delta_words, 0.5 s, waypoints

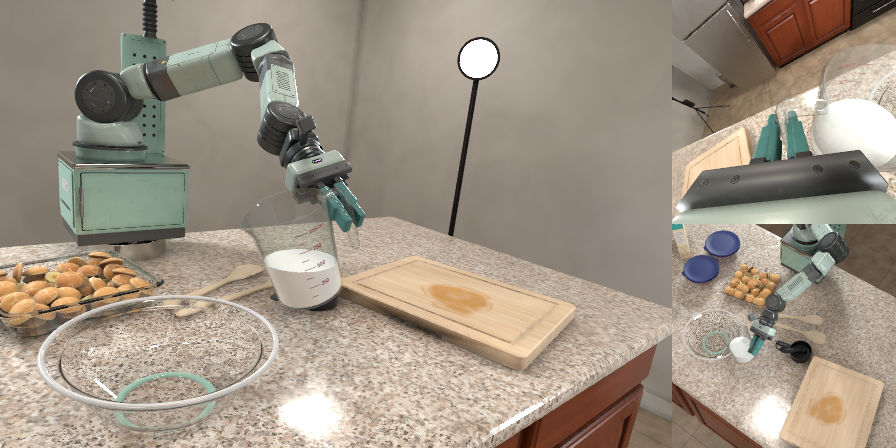R 38 154 692, 59 53 -62, -80 29 -52, 13. Camera 400, 2 23 97, 99 -10 0

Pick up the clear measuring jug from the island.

R left 63 up 19 near 20 tipaway 13 ccw 3 tipright 18 close 13
